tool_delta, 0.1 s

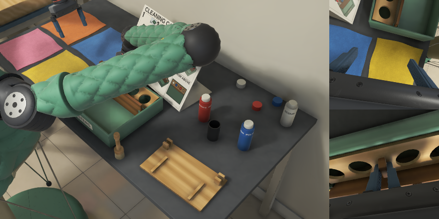R -174 1041 1152, -21 95 -22, 71 0 -70, 14. L -397 904 1343, 29 92 -27, -68 0 -73, 110. Base. Camera 1929, 0 72 69, 100 0 0

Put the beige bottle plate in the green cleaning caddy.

R503500504500493500486 L500500500
